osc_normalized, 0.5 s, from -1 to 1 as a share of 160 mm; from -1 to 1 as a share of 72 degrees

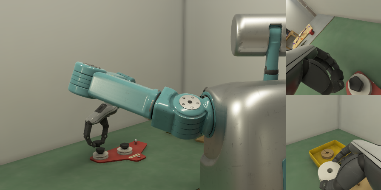R 579 34 81, 28 60 -75, 90 -43 0, 31, tips 16 14 124, 15 78 125, 6 44 64. L 466 438 76, 0 0 -100, 44 -90 0, 25, tips 16 -26 124, 24 -66 125, 6 -66 125. Base. Camera -842 562 550, 95 -21 -23, -22 -98 -1

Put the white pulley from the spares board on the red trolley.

[0.065, 0.758, -0.031, 0.004, -0.002, 0.215, 0.65, 0.000, 0.000, 0.000, 0.000, 0.000, 0.000, 0.000, 0.003, -0.006, 0.000, 0.000, 0.000, 0.000, 0.000, 0.000, 0.79, 0.000, 0.000, 0.000, 0.000, 0.000, 0.000, 0.000, 0.000, 0.000, 0.000, 0.000, 0.000]
